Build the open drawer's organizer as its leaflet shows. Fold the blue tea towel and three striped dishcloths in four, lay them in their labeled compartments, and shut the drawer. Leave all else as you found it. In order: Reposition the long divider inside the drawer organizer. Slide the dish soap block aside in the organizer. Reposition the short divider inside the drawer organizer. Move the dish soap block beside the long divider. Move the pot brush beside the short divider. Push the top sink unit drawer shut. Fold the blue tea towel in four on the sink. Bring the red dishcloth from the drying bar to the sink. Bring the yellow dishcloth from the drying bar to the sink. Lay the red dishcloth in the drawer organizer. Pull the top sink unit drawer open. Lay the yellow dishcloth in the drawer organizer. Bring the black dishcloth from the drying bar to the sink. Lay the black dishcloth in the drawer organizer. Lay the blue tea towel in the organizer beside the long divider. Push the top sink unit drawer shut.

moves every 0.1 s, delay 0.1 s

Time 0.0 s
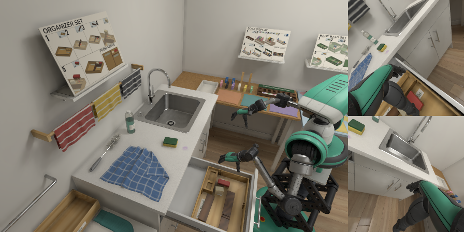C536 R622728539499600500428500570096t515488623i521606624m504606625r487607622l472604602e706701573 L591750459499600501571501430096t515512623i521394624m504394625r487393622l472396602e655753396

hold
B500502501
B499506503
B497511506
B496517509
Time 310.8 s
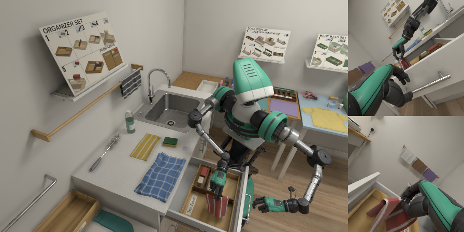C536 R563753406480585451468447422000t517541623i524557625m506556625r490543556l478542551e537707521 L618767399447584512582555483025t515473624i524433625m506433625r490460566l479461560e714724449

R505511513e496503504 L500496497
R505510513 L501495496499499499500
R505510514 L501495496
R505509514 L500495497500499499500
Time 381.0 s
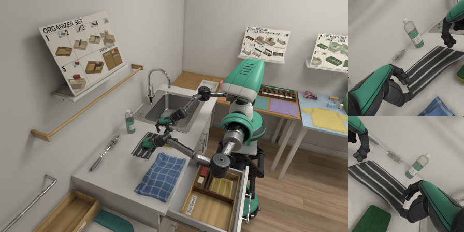C536 R481738524482598500404483523027t515526624i524568626m506568626r490540566l479540559e560697591 L463736481488599512585516450025t515473624i524433625m506433625r490460566l479461560e558697413

R505487500501489498500t500497500i500502500e501487510 L504485502499497501500i500499500m500499500
R506483500501487498500t500495500i500504500m500504500e503480514 L505482503499496501500i500499500
R507480500501485497500t500498500i500502500m500502500e503478513 L505480503499495501500t500501500i500499500m500498500
R507480500501484496500t500495500i500505500m500505500e504484513 L506479504499495501500i500499500
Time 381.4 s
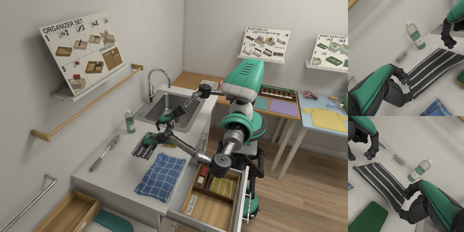C536 R483732524485599499402485509034t515522624i524571626m507572626r490540566l479540559e561693595 L464731481486598510587517454027t515474624i524432625m506432625r490460566l479461560e558696412

R507481499501485496500 L506480504499495500500
R506482499501486497500 L505481503499496500500
R505485499501488498500 L504485503499496500500
R504489500501492498500 L503488502
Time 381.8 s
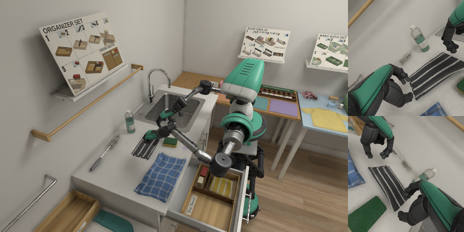C536 R486725524489599498401489487044t515518624i524576626m507576626r490540566l479540559e562688599 L466723482484598508590517460029t515475624i524431625m506431625r490460566l479461560e558695413

R503493499500495498500 L502492501499499501500
R501497500
R500500500500499500500 L500499500500499500500
R500500500
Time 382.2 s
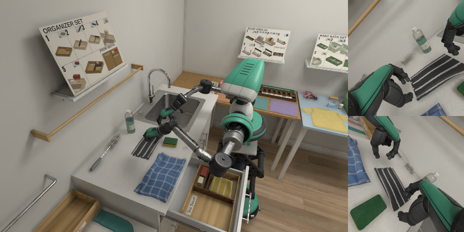C536 R487721524492600498403491479044t515517624i524576626m507577626r490540566l479540559e563687600 L467719483483598507591518462029t515475624i524431625m506430625r490460566l479461560e558695413

hold
hold
R500500501
R500500502 B500500501
R500500502500501500500 B500500502
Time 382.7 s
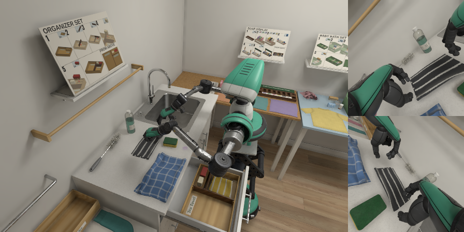C536 R487721524491600498403491478044t515517624i524576626m507577626r490540566l479540559e563687600 L467719483484598507591518462029t515475624i524431625m506430625r490460566l479461560e558695413

R500499503 B500500503
R500499504500501500500 B500500504
R500500505 B500500504
R500500505500501500500 B500500505
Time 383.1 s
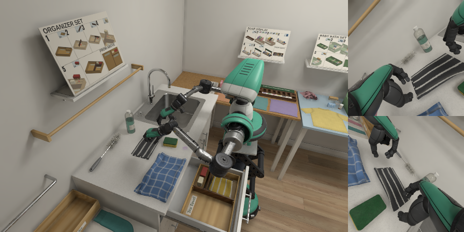C536 R487721524491600498403491479044t515517624i524576626m507577626r490540566l479540559e562687600 L468719481484598507591518463029t515475624i524431625m506430625r490460566l479461560e558695412

R500500506500501500500 B499499506
R500499506500502500500 B499499507
R500499507 B500500508
R500499508500502500500 B500500509
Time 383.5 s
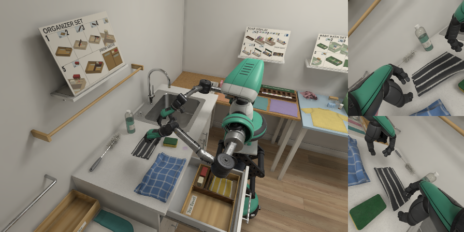C536 R487721524491600498403491479044t515517624i524576626m507577626r490540566l479540559e562687601 L469719479483598506592518465029t515475624i524431625m506430625r490460566l479461560e561695411

R499501509 B499499510
R499500510500502500500 B499499510
R500499511500502500500 B500500511
R500499511500503500500 B500500512
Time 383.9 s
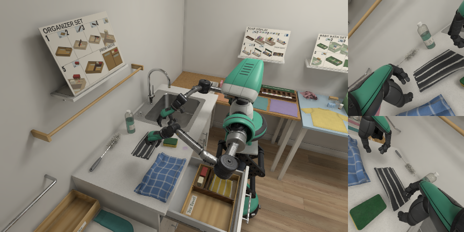C536 R487721524491600498403491479044t515517624i524576626m507577626r490540566l479540559e561687602 L470719474483598506593518468029t515475624i524431625m506430625r490460566l479461560e564695410

R499500511500503500500e502497507 B499499513
R499500512500503500500e502496507 B499499513
R500499514500503500500 B500500514
R500499514500502500500 B500500515
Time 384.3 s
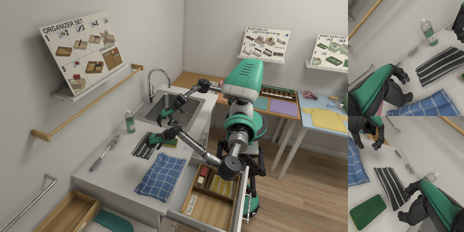C536 R487722524491600498403491479044t515517624i524576626m507577626r490540566l479540559e559687603 L473719469483598505594518471029t515475624i524431625m506430625r490460566l479461560e569695408

R498500514500503500500 B499499516
R498500515500503500500 B499499516
R500499516500503500500 B499499517
R500499517500504500500 B499499517
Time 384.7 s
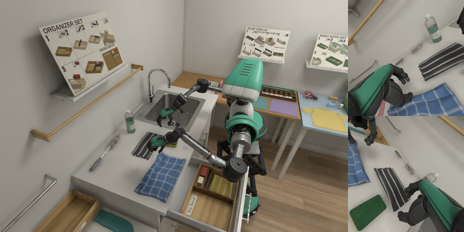C536 R487721524491600498403491478044t515517624i524576626m507577626r490540566l479540559e557687604 L476719462483598504595518476029t515475624i524431625m506430625r490460566l479461560e574695405

R499500517500504500500 B499499518
R499500517500504500500 B499499519
R498500518500504499500 B499499519
R499499519500504499500 B499499519
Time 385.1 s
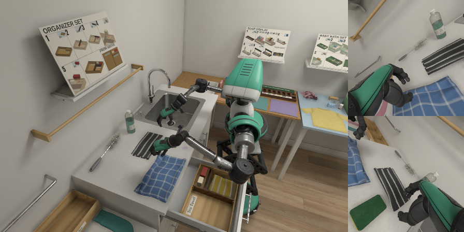C536 R487721524491600498403491479044t515517624i524576626m507577626r490540566l479540559e554688606 L480719453483598503597518481029t515475624i524431625m506430625r490460566l479461560e583695403

R499499519500504500500 B499499520
R499500519500504500500e505497513 B499499521
R499500520501504500500 B499499522
R499499520501504500500 B499499522
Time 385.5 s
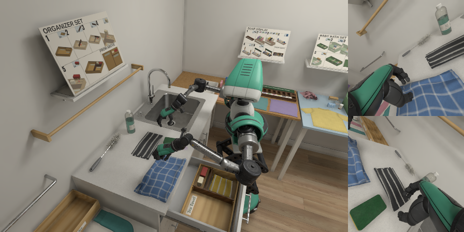C536 R487721524491600498403491479044t515517624i524576626m507577626r490540566l479540559e553687607 L485719446482598502597518486029t515475624i524431625m506430625r490460566l479461560e589695401

R499499521500504500500 B499499523
R499499522500505500500 B499499523
R499500522500505500500 B499499523
R499500522500505500500 B499499523
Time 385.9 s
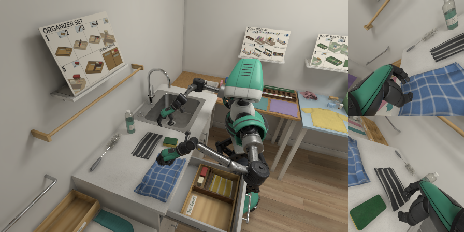C536 R487721524491600498403491479044t515517624i524576626m507577626r490540566l479540559e550687608 L491719437482598501598518493029t515475624i524431625m506430625r490460566l479461560e598695399

R498500522500505500500 B499499524
R498500522500505500500 B499499525
R499500523500505500500 B499499525
R499499524500505499500e507498516 B499499525
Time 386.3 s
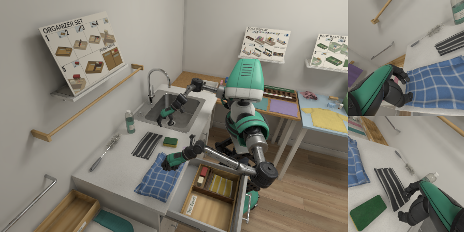C536 R487721524491600498403491479044t515517624i524576626m507577626r490540566l479540559e547688609 L498719428482598500598518500029t515475624i524431625m506430625r490460566l479461560e607695398

R498499524500505499500e507497516 B499499525
R499499523500505500500 B499499525
R499501523501505500500 B499499525
R498499524501505500500 B499499526
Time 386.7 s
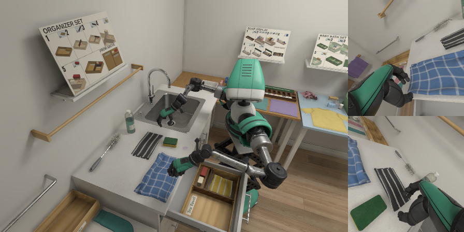C536 R487721524491600498403491479044t515517624i524576626m507577626r490540566l479540559e544688610 L506719419482598499598518507029t515475624i524431625m506430625r490460566l479461560e617695397

R498500525500505500500 B499499526
R499500525500505500500 B498499526
R499500525500505500500 B498499526
R499499524500505500500 B499498527
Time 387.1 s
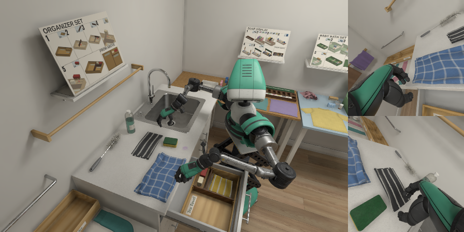C536 R487722524491600498403491479044t515517624i524576626m507577626r490540566l479540559e541689611 L515719410483598497597518515029t515475624i524431625m506430625r490460566l479461560e627695397

R499499524500505500500 B499498527
R498500524500505499500e508499516 B499499526
R498500525500506499500e509496517 B499499526
R499499524500505500500e509499517 B499499526
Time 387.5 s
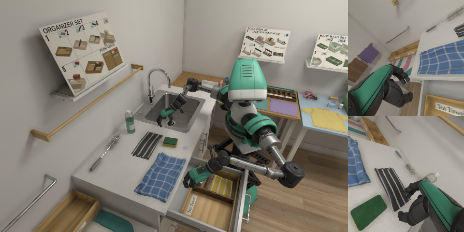C536 R487721524491600498403491478044t515517624i524576626m507577626r490540566l479540559e539689612 L525719403483598496596518522029t515475624i524431625m506430625r490460566l479461560e638695398

R499500524501505500500e508500515 B499499527
R498500525501505500500 B499499526
R498500524500505500500 B499498526
R498500524500505500500 B498499526
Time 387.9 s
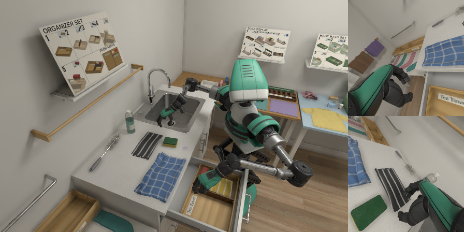C536 R487721524491600498403491478044t515517624i524576626m507577626r490540566l479540559e536689612 L535719396483598495594518530029t515475624i524431625m506430625r490460566l479461560e648695400

R499499524500505500500 B498499526
R499499524500505500500 B499499525
R499500524500506499500 B499499525
R498501523500506499500 B499499526
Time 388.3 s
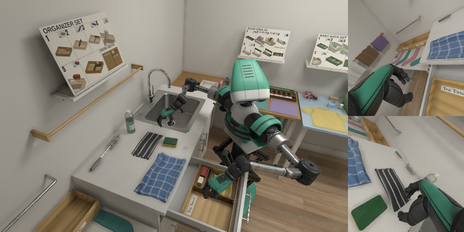C536 R487721524491600498403491478044t515517624i524576626m507577626r490540566l479540559e534690613 L546719389483598493591518537029t515475624i524431625m506430625r490460566l479461560e658695402

R498500522500505500500 B499499525
R499499523500504500500 B499499524
R499500523500504500500 B499499524
R499499522500505500500 B499498524
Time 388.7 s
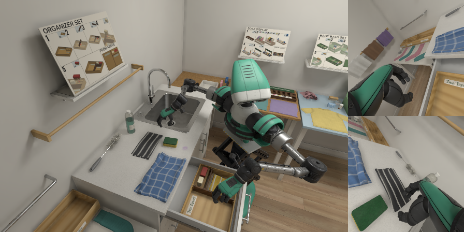C536 R487721523491600497403491478044t515517624i524576626m507577626r490540566l479540559e532691613 L556719384484598492588518543029t515475624i524431625m506430625r490460566l479461560e667695405

R498499522501505500500 B499499524
R498500522501505500500 B499499523
R499500521500504500500 B499499523
R499500520500504500500 B499499522
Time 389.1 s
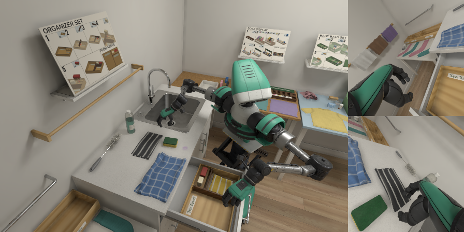C536 R487721523491600498403491478044t515517624i524576626m507577626r490540566l479540559e531692613 L567719380485598491585518549029t515475624i524431625m506430625r490460566l479461560e676695409

R498500520500504499500 B499499522
R499500519500504499500 B499499521
R499500519500505500500 B499499521
R499500519500505500500 B499499520
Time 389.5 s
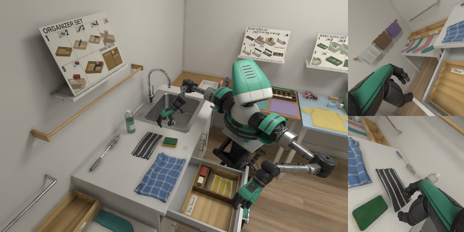C536 R487721523491600498403491478044t515517624i524576626m507577626r490540566l479540559e530693613 L578719377485598490582518555029t515475624i524431625m506430625r490460566l479461560e686695413

R499500518500504500500 B499499520
R498500518500503500500 B499499519
R498499518500503500500 B499499519
R499499517500504500500 B499499518
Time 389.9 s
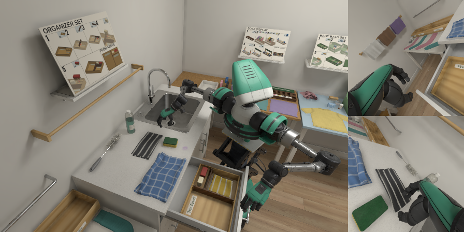C536 R487721523491600497403491478044t515517624i524576626m507577626r490540566l479540559e529693613 L587719375486598489578518560029t515475624i524431625m506430625r490460566l479461560e693695417

R499500516500504500500 B499499517
R499500515501503500500 B499499516
R499500515501503499500 B499500516
R499500514500503499500 B500500515
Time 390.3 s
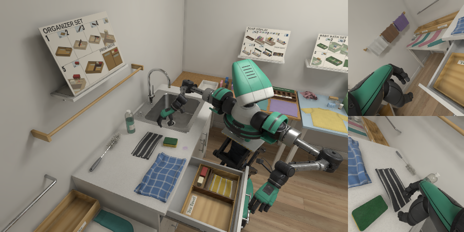C536 R487721523491600498403491478044t515517624i524576626m507577626r490540566l479540559e529693613 L593719373486598489576518563029t515475624i524431625m506430625r490460566l479461560e697695420

R499500513500503500500 B500499515
R499500512500503500500 B499499514
R498500512500503500500 B499500513
R500499512500502500500 B499500512
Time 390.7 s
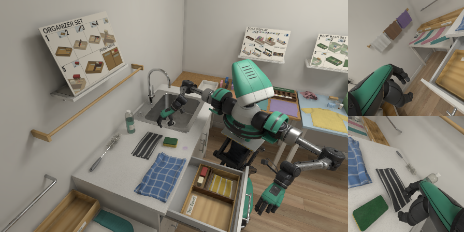C536 R487722523492600498403491478044t515517624i524576626m507577626r490540566l479540559e529694612 L600719372487598488573518566029t515475624i524431625m506430625r490460566l479461560e702695423

R500499511500502500500 B500499512
R499500510500502500500 B500499511
R498500509500502500500 B500500510
R499500508500502500500 B499500509
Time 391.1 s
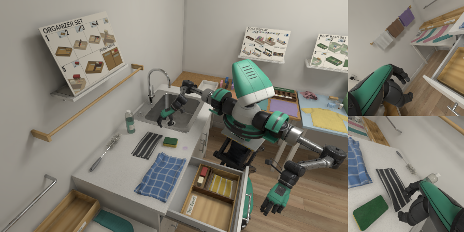C536 R487722523491600498403491478044t515517624i524576626m507577626r490540566l479540559e529694612 L606719371487598488571518568029t515475624i524431625m506430625r490460566l479461560e705695426

R500499508 B499499508
R500499507500501500500 B499499508
R499500507500501500500 B500500507
R499500506500502500500 B500500506
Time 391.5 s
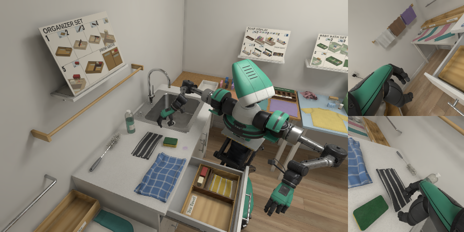C536 R487721523491600498403491477044t515517624i524576626m507577626r490540566l479540559e529694612 L610719371488598487569518570029t515475624i524431625m506430625r490460566l479461560e708695428

R500500504 B500500505
R500500503 B500500505
R500500504 B500500504
R500500503500501500500
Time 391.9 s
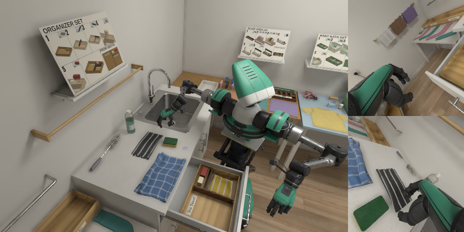C536 R487721522491600498403491477044t515517624i524576626m507577626r490540566l479540559e529694612 L612719371488598487568518571029t515475624i524431625m506430625r490460566l479461560e710695430

B500500501
R500499501
hold
hold
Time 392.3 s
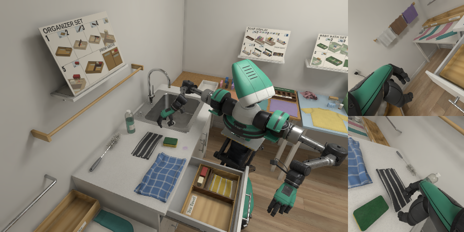C536 R487721523491600498403491478044t515517624i524576626m507577626r490540566l479540559e529694612 L612719371488598487568518571029t515475624i524431625m506430625r490460566l479461560e710695430

hold
R498500499500498500500
R495501498500495500500
R492503496500492499500
R489504494501489499500
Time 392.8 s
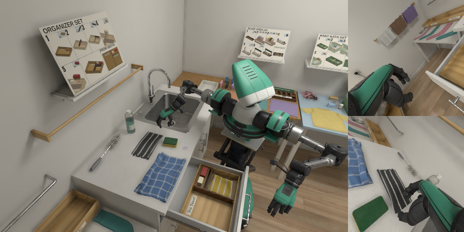C536 R486722522491600498404491473044t515517624i524576626m507577626r490540566l479540559e529694612 L613719371488598487568518571029t515475624i524431625m506430625r490460566l479461560e710695430

R485504492501485499500
R483505490500483499500
R482505490500482499500
R482505490500482499500
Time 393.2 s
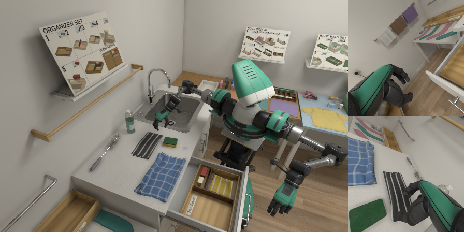C536 R479724519494600498412494453044t515517624i524576626m507577626r490540566l479540559e529694612 L612719371488598487568518571029t515475624i524431625m506430625r490460566l479461560e710695430

R482505491500482499500
R482506491500482499500
R483506490501482499500
R483505490501482499500
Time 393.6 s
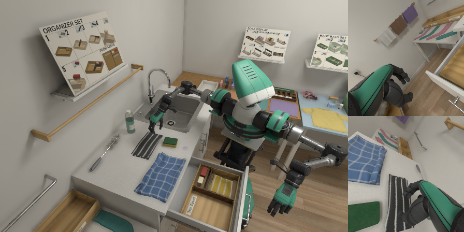C536 R472726515497600498427496432044t515517624i524576626m507577626r490540566l479540559e526694609 L612719371488598487568518571029t515475624i524431625m506430625r490460566l479461560e710695430

R482505490500482499500
R482505490500482500500
R483506490500483500500
R484508491501485499500
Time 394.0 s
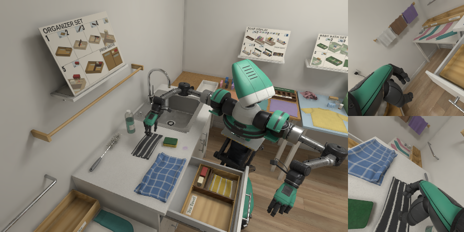C536 R464729511499600499447498415044t515517624i524576626m507577626r490540566l479540559e522695603 L612719371488598487568518571029t515475624i524431625m506430625r490460566l479461560e710695430

R485512492501488499500
R487516492500492500500
R490519493500496501500
R492518495
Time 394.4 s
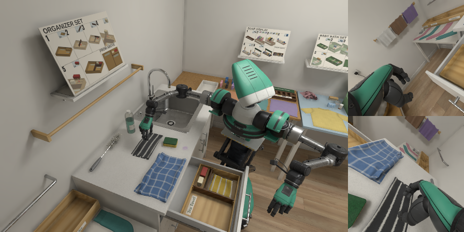C536 R458735507500600500461500408044t515517624i524576626m507577626r490540566l479540559e517695596 L612719371488598487568518571029t515475624i524431625m506430625r490460566l479461560e710695430

R494514497
R496509498500500500500
hold
hold
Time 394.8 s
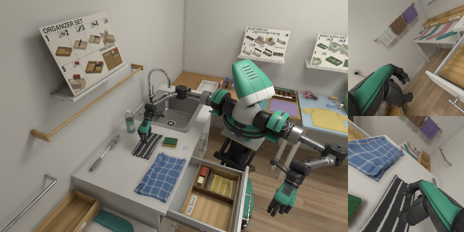C536 R456740506500600500462500408044t515517624i524576626m507577626r490540566l479540559e516697594 L612719371488598487568518571029t515475624i524431625m506430625r490460566l479461560e710695430

R501500500
hold
hold
R500501500
R500504501
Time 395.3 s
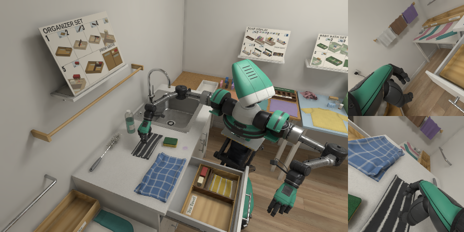C536 R456740506500600500462500408044t515517624i524576626m507577626r490540566l479540559e516697594 L612719371488598487568518571029t515475624i524431625m506430625r490460566l479461560e710695430

R500508501
R500510502
R500512502
R501513502
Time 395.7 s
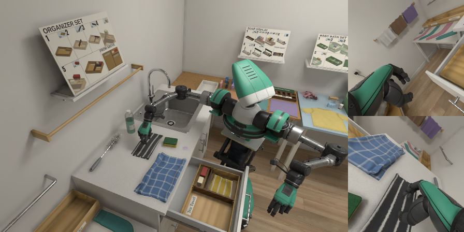C536 R456743506500600500462500408044t515517624i524576626m507577626r490540566l479540559e516697594 L612719371488598487568518571029t515475624i524431625m506430625r490460566l479461560e710695430

R501513502
R500511502
R500508501
R500506501
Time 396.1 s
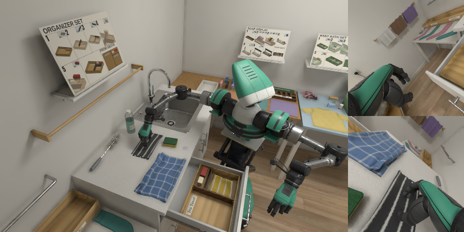C536 R456749507500600500462500408044t515517624i524576626m507577626r490540566l479540559e516698595 L612719371488598487568518571029t515475624i524431625m506430625r490460566l479461560e710695430

hold
hold
hold
hold
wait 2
